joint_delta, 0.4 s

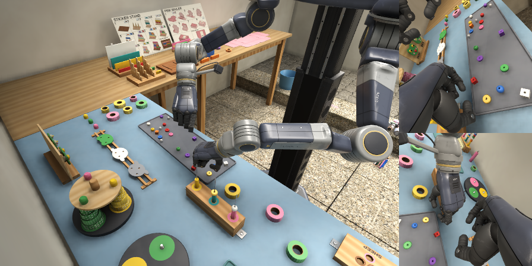R joints 50 59 -77 99 64 -67 -7, 507 -121 978, 2 2 -100, 68 73 3, 12, tips 17 28 106, 17 67 108, 7 43 74, -10 40 66, -22 39 59. L joints 20 49 -72 70 70 -57 -39, 513 -36 862, 1 -6 -100, -26 96 -6, 9, tips 17 -30 106, 18 -65 108, 6 -43 74, -10 -40 66, -21 -39 60. Torso joints 630. Base. Camera 907 356 1444, -53 -58 -62, -74 67 0

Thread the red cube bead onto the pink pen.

R656469481519588473318501i500500500m500500499l500500500 L364528535369556541432500t500500500r500500499l500500500 B500500500
